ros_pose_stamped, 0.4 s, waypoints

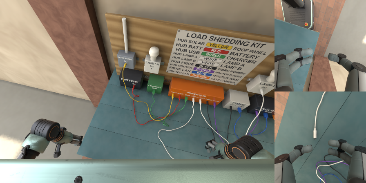R 196 -378 77, 0 0 -100, 94 35 0, 36, tips 0 -27 129, 12 26 131, -12 26 131. L 262 340 77, 0 0 -100, 0 100 0, 36, tips 0 27 129, 12 -26 130, -12 -26 130. Base. Head 0 58. Camera 119 -1 817, 52 0 -85, 0 -100 0
right_pose: {position: {x: 0.1961, y: -0.3776, z: 0.0768}, orientation: {x: -0.571, y: -0.821, z: -0.001, w: 0.001}}
right_gripper: {position: 0.0363}
right_thumb: {thumb_x: 0.0000, thumb_y: -0.0273, thumb_z: 0.1292}
right_index: {index_x: 0.0115, index_y: 0.0263, index_z: 0.1308}
right_middle: {middle_x: -0.0115, middle_y: 0.0259, middle_z: 0.1308}
left_pose: {position: {x: 0.2616, y: 0.3396, z: 0.0772}, orientation: {x: 0.001, y: -1.000, z: 0.000, w: 0.001}}
left_gripper: {position: 0.0364}
left_thumb: {thumb_x: 0.0000, thumb_y: 0.0273, thumb_z: 0.1292}
left_index: {index_x: 0.0115, index_y: -0.0260, index_z: 0.1305}
left_middle: {middle_x: -0.0115, middle_y: -0.0263, middle_z: 0.1303}
base: {forward: 0.0000, left: 0.0000, turn_left: 0.000}
head: {pan: 0.001, tilt: 1.020}

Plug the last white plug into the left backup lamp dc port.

right_pose: {position: {x: 0.1921, y: -0.3856, z: 0.0588}, orientation: {x: -0.613, y: -0.790, z: -0.001, w: 0.000}}
right_thumb: {thumb_x: 0.0000, thumb_y: -0.0277, thumb_z: 0.1296}
right_index: {index_x: 0.0115, index_y: 0.0270, index_z: 0.1309}
right_middle: {middle_x: -0.0115, middle_y: 0.0266, middle_z: 0.1311}
left_pose: {position: {x: 0.2618, y: 0.3401, z: 0.0770}, orientation: {x: -0.001, y: -1.000, z: 0.000, w: 0.000}}
left_gripper: {position: 0.0365}
left_thumb: {thumb_x: 0.0000, thumb_y: 0.0272, thumb_z: 0.1292}
left_index: {index_x: 0.0115, index_y: -0.0271, index_z: 0.1309}
left_middle: {middle_x: -0.0115, middle_y: -0.0273, middle_z: 0.1303}
base: {forward: 0.0003, left: 0.0000, turn_left: 0.000}
head: {pan: -0.001, tilt: 1.018}
